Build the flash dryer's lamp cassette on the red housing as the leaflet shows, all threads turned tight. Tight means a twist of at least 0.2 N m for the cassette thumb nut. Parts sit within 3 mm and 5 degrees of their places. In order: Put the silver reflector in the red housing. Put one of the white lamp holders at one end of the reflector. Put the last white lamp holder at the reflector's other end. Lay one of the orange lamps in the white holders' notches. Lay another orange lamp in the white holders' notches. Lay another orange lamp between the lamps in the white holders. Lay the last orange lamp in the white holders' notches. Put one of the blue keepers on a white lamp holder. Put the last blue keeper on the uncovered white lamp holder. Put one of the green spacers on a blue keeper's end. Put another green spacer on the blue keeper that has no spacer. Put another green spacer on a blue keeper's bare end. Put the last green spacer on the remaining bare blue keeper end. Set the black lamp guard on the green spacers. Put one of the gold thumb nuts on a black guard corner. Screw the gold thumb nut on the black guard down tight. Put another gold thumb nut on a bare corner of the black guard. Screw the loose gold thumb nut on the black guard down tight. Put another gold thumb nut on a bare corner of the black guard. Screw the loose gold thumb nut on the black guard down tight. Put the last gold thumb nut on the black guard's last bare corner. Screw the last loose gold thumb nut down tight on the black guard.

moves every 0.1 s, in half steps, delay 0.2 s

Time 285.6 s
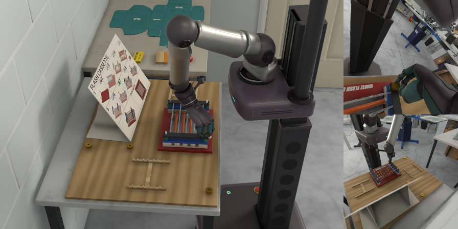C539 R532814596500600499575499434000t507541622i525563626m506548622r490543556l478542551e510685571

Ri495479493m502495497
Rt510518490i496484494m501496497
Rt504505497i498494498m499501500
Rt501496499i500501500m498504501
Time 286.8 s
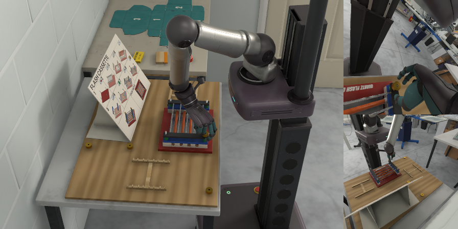C539 R532814596500600499575499434040t513519623i525575625m501572626r490541561l478540555e510685571

Rr500500502
Rm501500500r500500502
Rr500500502l501500501
Rt500501500m501499499
Rr500500501
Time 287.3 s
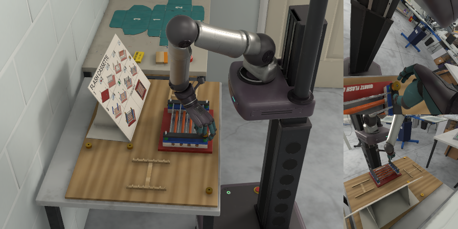C539 R532814596500600499575499434039t515520624i524573625m506574626r490541565l479539559e510685571

hold
R504490505
R507472510502498501500
R510462497502500501500
R509464458502502501500
R505478413500506500500
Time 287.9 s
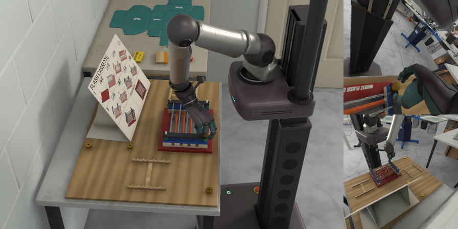C539 R532812597500600499575499434038t515521624i524573625m507573625r490541566l479539559e511684571

R504498381500510500500
R504514366500512500500
R503524360500512500500
R503528360498512501500
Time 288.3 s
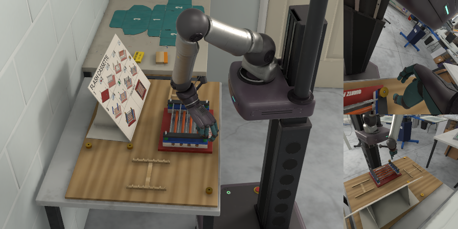C539 R533808585500600500573500432038t515521624i524573625m507573625r490541566l479539559e519677565

R503532360498512501500e537514446
R504534366498512501500e533520447
R505534374498512501500e530526450
R504534395498510501500
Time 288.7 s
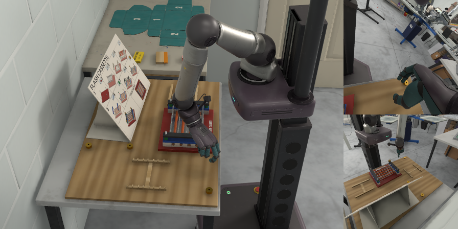C539 R533813562500600501568501427038t515521624i524573625m507573625r490541566l479539559e526678556

R503532422
R503526449
R501516475
hold
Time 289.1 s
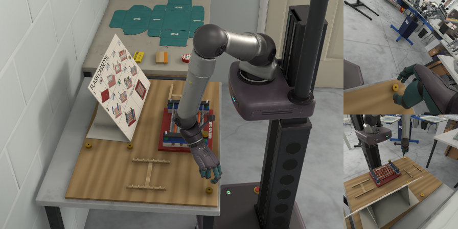C539 R534819543500600501564500423038t515521624i524573625m507573625r490541566l479539559e530682549

hold
hold
R502514501t500499500
R502530499499502502500t501504500i500498500m500498500
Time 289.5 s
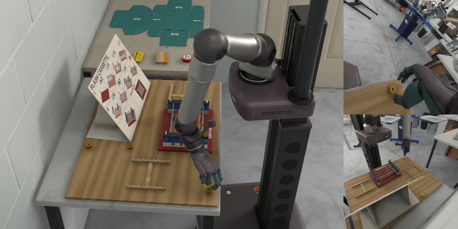C539 R534821539500600500564500423038t515521624i524573625m507573625r490541566l479539559e530684547

R500544500t500499500i500501500m500501500
R500546500t501505500i500498500m500498500
R501542502500500500500t500499500i500500501m500501500
R502534501i500499500
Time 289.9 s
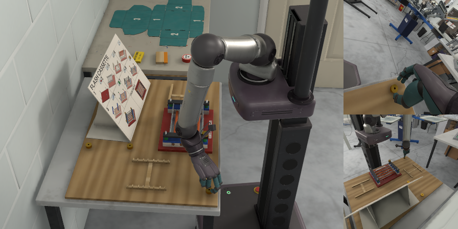C539 R534826539499600500563500422036t515522624i524573625m507572625r490541566l479539559e528688546

R503522503m500501500
hold
hold
Ri500501500
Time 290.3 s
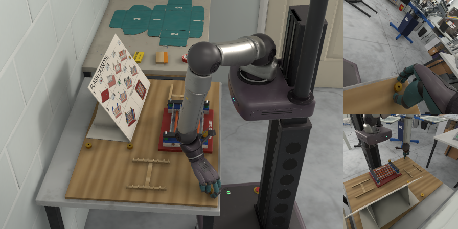C539 R534832539499600500563500422036t515521624i524572625m507573625r490541566l479539559e526694545

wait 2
Rt500504500i500495500m500496500
hold
Rt500504500i500495500m500496500
Rt500503500i500495500m500496500
Rt500503500i500495500m500496500
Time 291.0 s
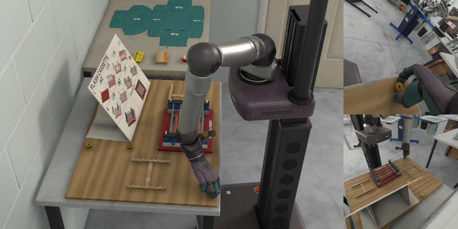C539 R534832539499600500563500422031t515524624i524569625m507570625r490541566l479539559e526694545

Rt500503500i500495500m500496500
Rt500503500i500494500m500496500
Rt500499500i500499500m500496500
Rm500495500
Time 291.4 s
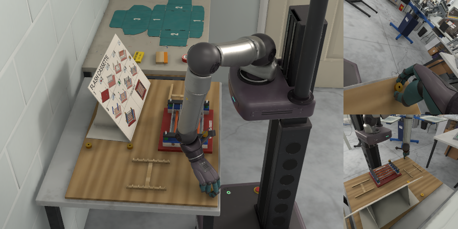C539 R534832539499600500563500422023t515527624i524563626m506565625r490541566l479539559e526694545

Rt500503500i499497499m499500500
Rt501509499i499494499m500499499r500500499l500500499
Rt501510498r500500497l500500497
Rt501507498i500496499
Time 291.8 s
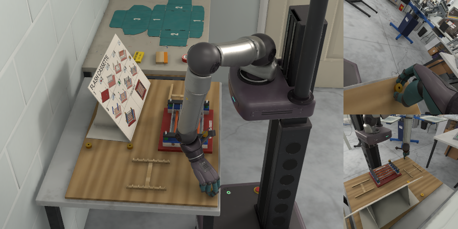C539 R534832539499600500563500422021t515526624i524562626m506561625r490541566l479539559e526694545

Rt501507498i499495498m500497499r500500497l501500497
R501490502t501508498i499494498r500500497
R501474502t501509498l501501498
R501448504r500500497l500500498
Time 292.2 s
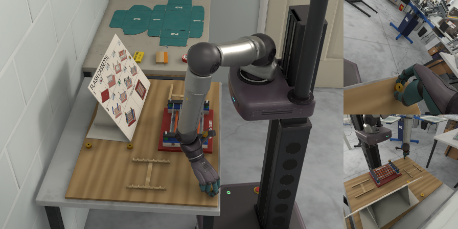C539 R534832539499600500563500422019t515528624i524561626m506562625r490540562l479539556e526694545

R502420508m500497499l500500498
R504402524i499494498r500501497l500500498
R505394548m500496498l500501498
R505404578t501511497i499493498
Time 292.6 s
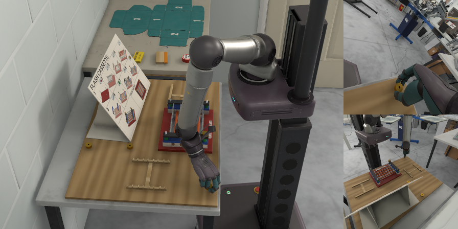C539 R534825540499600500563500422019t515528624i524561626m506562625r490540559l479540554e528687547

R506422604t501513497m499495498r500501499l500501499e512434551
R507446623i498493498l500501499
R508468633r499501499
R508484635i498492498r499501499
